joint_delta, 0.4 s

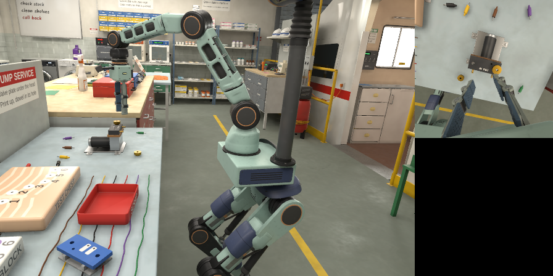R joints 12 27 -24 81 11 74 118, 496 -259 183, 0 -1 -100, 43 -90 1, 50. Torso joints 224. Base. Camera 397 1007 455, -21 -93 -31, -98 21 5

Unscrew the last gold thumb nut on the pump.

R524575476419540512723500 B500500500
